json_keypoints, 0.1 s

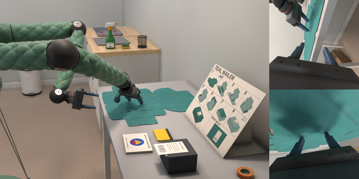R 893 -115 19, 45 44 -78, -70 72 0, 70. L 673 -64 14, 97 0 -26, -26 0 -97, 65. Base. Camera 534 -1684 700, 21 91 -36, 98 -22 0
{"right": {"points": [838.7, -168.2, 111.7, 924.2, -147.4, 18.6, 861.6, -83.3, 18.6]}, "left": {"points": [557.1, -63.8, 44.5, 662.3, -64.1, -27.3, 684.0, -64.5, 54.9]}, "base": [0.0, 0.0, 0.000]}

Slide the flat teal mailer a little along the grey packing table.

{"right": {"points": [820.9, -167.7, 104.9, 905.0, -147.8, 10.3, 841.8, -83.7, 10.4]}, "left": {"points": [557.3, -63.8, 44.6, 662.4, -64.1, -27.2, 684.2, -64.5, 55.0]}, "base": [0.0, -0.1, -0.001]}
